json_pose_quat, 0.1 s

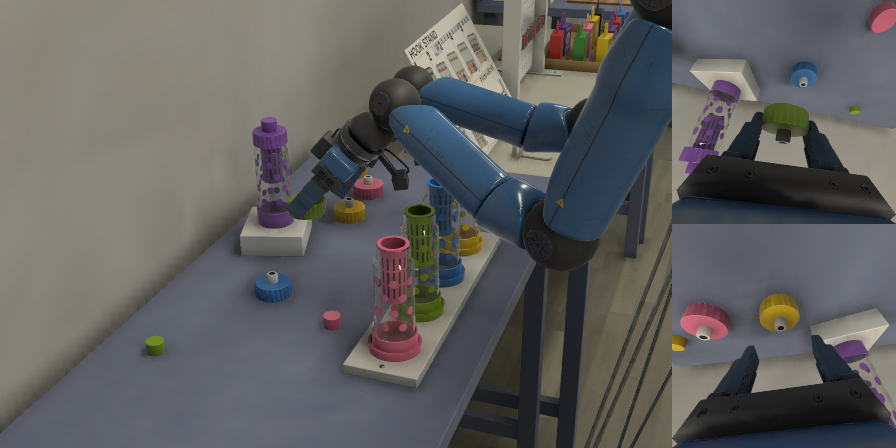R 661 -224 75, 56 8 -82, -14 99 0, 75. L 617 40 158, 66 6 -75, -8 100 0, 57. Base. Camera 2 1284 793, 37 -82 -44, -92 -39 -4
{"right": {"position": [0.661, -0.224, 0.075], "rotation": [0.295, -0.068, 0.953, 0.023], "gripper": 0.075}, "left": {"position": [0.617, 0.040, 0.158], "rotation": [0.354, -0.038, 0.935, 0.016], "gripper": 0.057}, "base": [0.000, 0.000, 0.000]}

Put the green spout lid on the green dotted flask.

{"left": {"position": [0.575, 0.035, 0.177], "rotation": [0.353, -0.054, 0.934, 0.022], "gripper": 0.047}}
